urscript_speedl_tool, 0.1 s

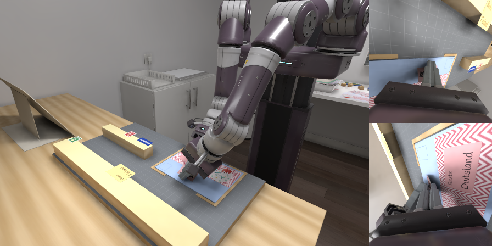R 28 393 546, -47 68 -57, 43 74 52, 6. L 8 400 512, -45 84 32, -64 -55 54, 0. Base. Camera 438, 1 42 91, 100 -2 0

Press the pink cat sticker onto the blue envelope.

speedl(in_tool([0.002, 0.019, -0.061, 0.00, 0.00, 0.00]), a=5) # right
rq_move(233) # right
speedl(in_tool([0.004, -0.002, 0.002, 0.00, 0.00, 0.00]), a=5) # left
rq_move(255) # left
set_base([0.000, 0.000, 0.00])
